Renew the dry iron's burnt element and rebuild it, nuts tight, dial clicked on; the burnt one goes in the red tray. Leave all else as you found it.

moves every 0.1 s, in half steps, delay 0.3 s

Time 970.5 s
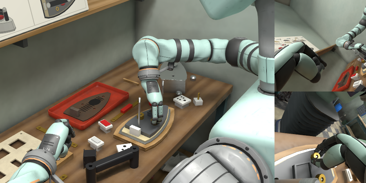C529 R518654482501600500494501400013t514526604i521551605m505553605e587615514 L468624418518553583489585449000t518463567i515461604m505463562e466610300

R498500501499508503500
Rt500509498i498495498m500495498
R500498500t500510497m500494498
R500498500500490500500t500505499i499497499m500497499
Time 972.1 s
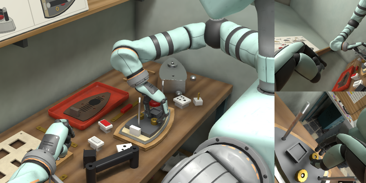C529 R517652482499600499596501473021t513523604i520557606m505557605e560592510 L467624418518553583489585449000t518463567i515461604m505463562e466610300

R504496500502384499500e482450483
R504496500500384500500
R503496501500384500500
R501500502501384502500
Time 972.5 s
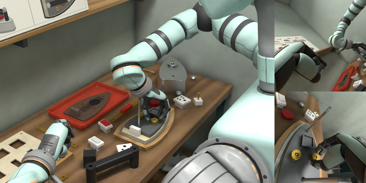C529 R517652482500600500582500557022t513522604i520557606m505557605e553579505 L467624418518553583489585449000t518463567i515461604m505463562e466610300

R498508501501386502500
R502508499500416500500
R502502499500462500500
Rm501504501
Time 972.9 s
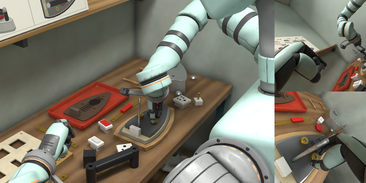C529 R517653482500600500508500600022t513522604i520557606m505555604e557571505 L467624418518553583489585449000t518463567i515461604m505463562e466610300

Rm501505502
Ri500499500m501504502
R502500503498504501500t500504501i500494500m500503502
R502502503498506501500t500504500
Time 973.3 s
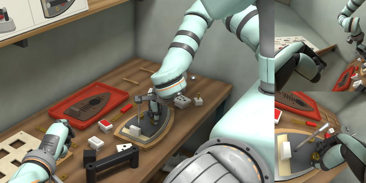C529 R517653481500600501490499599021t513522604i520557606m505554604e558569506 L467624418518553583489585449000t518463567i515461604m505463562e466611300

R500502504498510501500t500505500i500494500m500503501
R502502503498514501500t500502499i500498499m500501501
R503502501498524501500t501508498i499496498m500499500
R503502501498538501500t502514496i499494498m500496499
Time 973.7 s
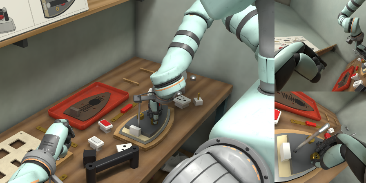C529 R517653482500600500492500600016t513524605i520553606m505553604e558569506 L467624418518553583489585449000t518463567i515461604m505463562e466610300

R502502503498564501500t502516495i498492497m500494498e478528495
R502502503498594501500
R503502501500612500500t503516495i499492498
R503502501500616500500i499493498
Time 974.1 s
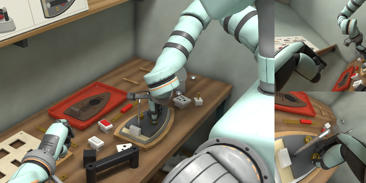C529 R517653482500600500521500598014t512525604i520552605m505552604e555572505 L467624418518553583489585449000t518463567i515461604m505463562e466610300

R503502501500616500500m499494498
R503502501500616500500e513562518
R503502501497616499500
R503502501497616499500
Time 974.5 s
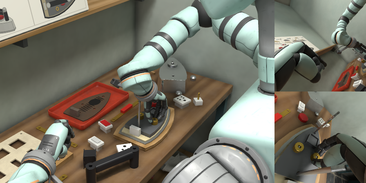C529 R517654482499600500586500550014t511526604i520552605m505553604e553581505 L467624418518553583489585449000t518463567i515461604m505463562e466610300

R503502501499618498500
R503500501499618498500
R503500501499616498500
R504500500497616499500t507514495i498491497m500492496e578580515
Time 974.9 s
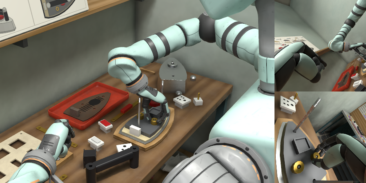C529 R517654482499600500595501468014t511527604i520553605m505553605e560594510 L467624418518553583489585449000t518463567i515461604m505463562e466610300

R504500500497618499500
R503500501497618499500
R502500499497616499500
R502500499496616498500t509514496m500493497
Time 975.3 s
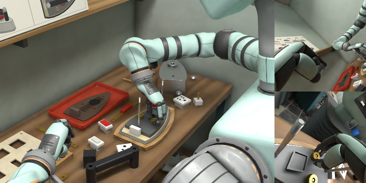C529 R517654482499600501538501407013t509527603i521552605m505553604e577610514 L467624418518553583489585449000t518463567i515461604m505463562e466610300

R503498501494588499500
R506498501496542500500t512513496i498490497m500497499
hold
Rt512512496i498488496m500500501
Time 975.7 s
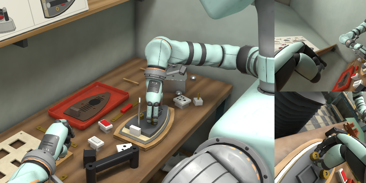C529 R517654482499600501463500407009t508529603i520553605m505548602e594620513 L467624418518553583489585449000t518463567i515461604m505463562e466610300

Rt511511496
R508498497498494497500t505505499i499494498
R508496497498478497500t499500500i499500500m500500499
R508492497499450498500t500499500i500501500m500501499
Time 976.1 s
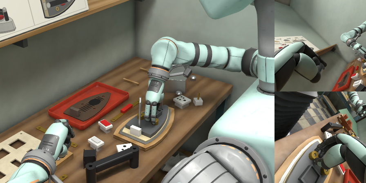C529 R516654482498600501459500409008t509530603i521553606m505548602e596620513 L467624418518553583489585449000t518463567i515461604m505463562e466610300

R508488497499420498500t500498500i500501500m500502500
R506488498499404498500t501498500i500501500m500503500
R503492501499398498500t501497500i500502500
R504494500500398500500t500498500m501501499
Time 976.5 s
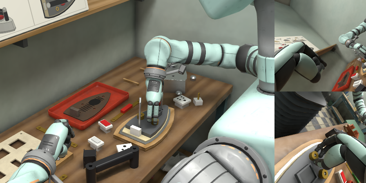C529 R517653482499600500496500400012t508528603i521555606m505550603e587615514 L467624418518553583489585449000t518463567i515461604m505463562e466610300

R504494500500398500500
R502496499502398499500t502498500m500502501
R500496500503398501500t503497501m500504502
R502500499501398502500t503497501i499500499
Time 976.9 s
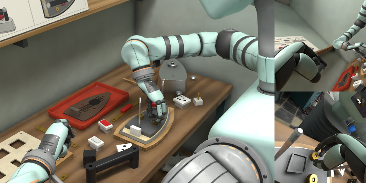C529 R518653482499600499567500426016t509526603i521557606m505551602e570603513 L467624419518553583489585449000t518463567i515461604m505463562e466610300

R503506498500398500500t502497501m500504502
R502508499502424499500
R501506502502466499500m501506504
R501506502500492500500m501508504
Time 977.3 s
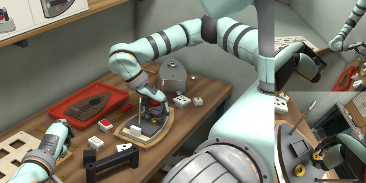C529 R517653482499600499600501494019t511523604i520557605m505552602e557589509 L467624418518553583489585449000t518463567i515461604m505463562e466610300

Rm501509505
Rt501501500i500501500m501510505
R504506502t501505500i500496500m501502504
R506508501501504502500
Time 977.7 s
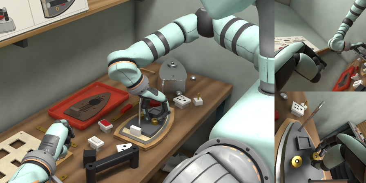C529 R517653482501600500600500509020t512522604i520557605m505551602e555586507 L467624418518553583489585449000t518463567i515461604m505463562e466610300

R506508501501508502500m500501503
R503508501499512503500t500499500i500496500m500501503e505522504
R501508502498524501500t500501500i500500501m500505503
R501508502500538500500t501508498i500499499m500503502
R500508500501558502500
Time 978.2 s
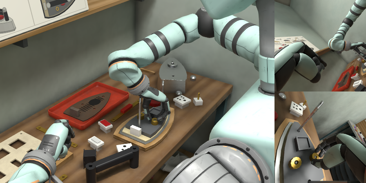C529 R518653482500600500600500506015t512524605i520554605m505549602e556588508 L467624418518553583489585449000t518463567i515461604m505463562e466610300

R500508500501582502500t501508498i500498499m500502502
R503508501498596501500
R503508501498598501500
R503508501500600500500
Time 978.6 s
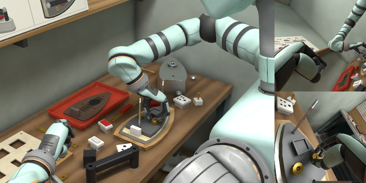C529 R518653482500600500596500472012t512527604i520552604m505550602e561595511 L467624418518553583489585449000t518463567i515461604m505463562e466610300

R504508502500602500500e575574510
R504510502498602501500
R504510502497600499500
R504510502497600499500
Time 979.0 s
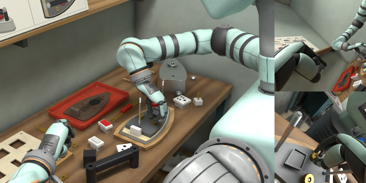C529 R518653482500600501553501415008t511530603i520552605m505549602e576608514 L467624418518553583489585449000t518463567i515461604m505463562e466610300

R504510502497600499500t504503500i499499500m500501502
R504510502497576499500
R504510502497536499500t506505499i499498499m500498500
Rt507505499
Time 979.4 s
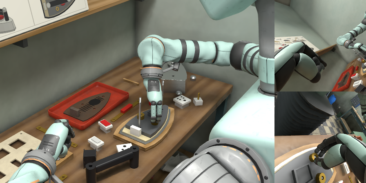C529 R518653481499600501482501402008t508531602i520551604m505551602e593619513 L467624418518553583489585449000t518463567i515461604m505463562e466611300

Rt507505499i499496499m500497499
Rt507506499
Rt507503500i500498500m500499500
Rt506494502i500505501m500505501
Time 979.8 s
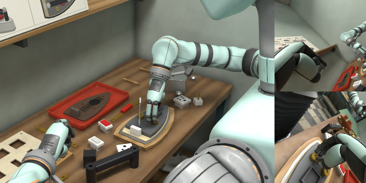C529 R517653482499600501459500409006t507533602i519551604m505551604e596620513 L467624418518553583489585449000t518463567i515461604m505463562e466611300

Rt506484502i501511501m500512501
Rt506481502i500513500m500513501
Rt507478503i500510500
Rt507482502i500505500
Rt505484501m500502500
Rt506483501
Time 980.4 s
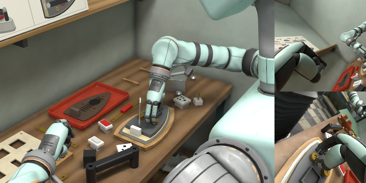C529 R517654482499600500459500409026t510523603i520562605m505562605e596621513 L467624418518553583489585449000t518463567i515461604m505463562e466611300

Rt506483501
Rt506482501
R509488506t507481501
R509470506t507480501
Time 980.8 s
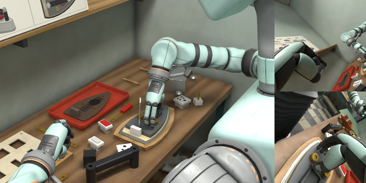C529 R517654481499600501459500409032t511520603i520565605m505565605e596621513 L467624418518552583489585449000t518463567i515461604m505463562e466610300

R509444511t505481501e498482504
R510418512498500501500t498500500
R522408519500492500500t496510500
R536410534499484498500t495512500
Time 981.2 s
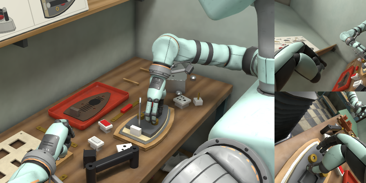C529 R518648482500600500459500409050t518502604i520565605m505565605e596618513 L467624419518553583489585449000t518463567i515461604m505463562e466610300

R553430554499478498500t497508500
R568458571500472500500
R576480580500468500500
R578494583499466498500t500501500
